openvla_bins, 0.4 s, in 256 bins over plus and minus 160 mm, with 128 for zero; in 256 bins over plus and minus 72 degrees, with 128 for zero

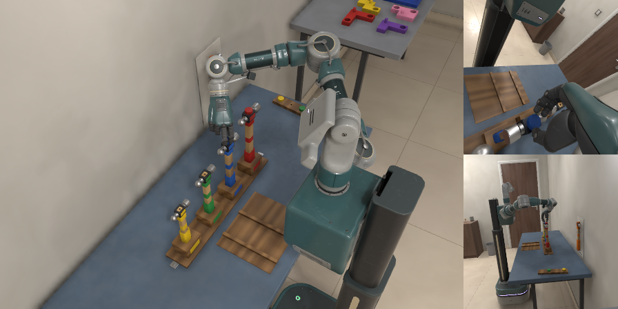R -15 -59 1408, 3 69 72, 8 72 -69, 24, tips 11 29 123, 25 66 125, 6 68 125, -10 43 56, -22 42 51. Base. Camera 1304, -4 -67 -74

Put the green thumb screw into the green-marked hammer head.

168 115 117 128 128 128 103 130 121 129 127 134 128 128 131 128 128 126 133 128 126 133 128 128 128
